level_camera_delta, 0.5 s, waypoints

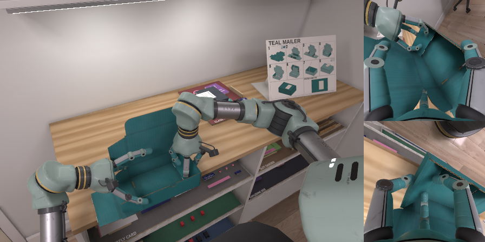R 30 601 521, 0 100 1, -89 1 -46, 42, tips 0 -31 147, 23 14 146, -24 14 146. L -112 559 457, 82 38 43, 24 46 -85, 142, tips 0 85 145, 70 -40 147, -72 -44 145. Base. Camera 650, 2 62 79, 100 -3 0

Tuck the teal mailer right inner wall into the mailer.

R505508502500500500458t500527488i471483482m530483482 L500501501500500500494t500497501i500500500m501504501 B500500500
